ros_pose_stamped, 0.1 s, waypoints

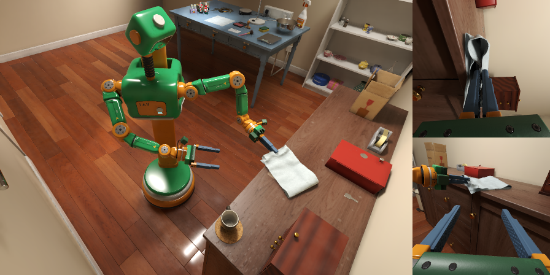R 349 302 830, 9 99 -11, 100 -9 0, 80. L 306 575 828, 82 56 -14, 12 8 99, 3. Camera 908 200 1554, -69 6 -72, 4 100 5
right_pose: {position: {x: 0.3488, y: 0.3018, z: 0.8295}, orientation: {x: -0.552, y: -0.500, z: -0.493, w: 0.450}}
right_gripper: {position: 0.0800}
left_pose: {position: {x: 0.3061, y: 0.5749, z: 0.8283}, orientation: {x: 0.356, y: 0.667, z: 0.579, w: 0.304}}
left_gripper: {position: 0.0028}

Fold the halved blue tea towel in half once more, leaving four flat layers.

right_pose: {position: {x: 0.3488, y: 0.3019, z: 0.8292}, orientation: {x: -0.552, y: -0.497, z: -0.494, w: 0.452}}
left_pose: {position: {x: 0.3010, y: 0.5727, z: 0.8218}, orientation: {x: 0.356, y: 0.668, z: 0.579, w: 0.304}}
left_gripper: {position: 0.0042}
